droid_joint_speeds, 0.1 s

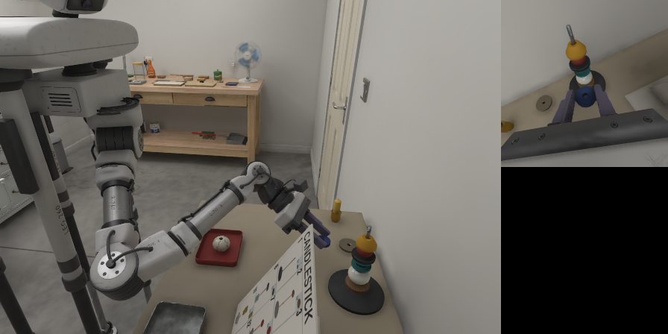R joints 71 63 -86 127 21 -84 -118, 791 -96 143, 78 -23 -58, -28 -96 1, 37. Torso joints 666. Base. Camera 695 -685 617, -13 89 -44, 99 14 0

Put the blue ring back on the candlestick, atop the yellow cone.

[-0.34, 0.36, 0.55, -0.30, 0.49, -0.14, -0.13, 1.00, 0.000, 0.000, 0.000, 0.00]
